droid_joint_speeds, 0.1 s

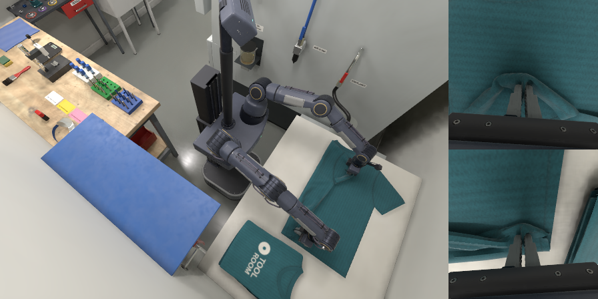R joints 9 78 -5 25 -17 94 -5, 613 -307 895, -34 0 -94, -1 -100 0, 5. L joints -2 77 5 33 -28 63 12, 720 150 899, 16 0 -99, -1 -100 0, 5. Torso joints 591. Base. Camera 364 -553 2055, -26 33 -91, 83 56 -3

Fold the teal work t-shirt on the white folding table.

[0.00, 0.00, 0.00, 0.00, 0.00, 0.00, 0.00, 0.94, 0.00, 0.01, 0.00, -0.02, 0.00, 0.01, 0.00, 0.94, 0.000, 0.000, 0.000, 0.00]
